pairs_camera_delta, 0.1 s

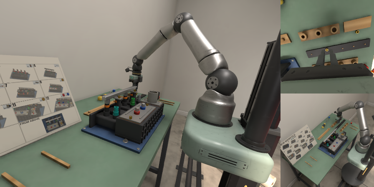R -40 -16 1012, -11 96 26, 50 -18 85, 15. Base. Camera 311, 12 -96 -26

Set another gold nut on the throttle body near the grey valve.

position x=+0 y=+1 z=-1 rotation rx=-0.1 ry=-0.1 rz=+0.5 grip=+3
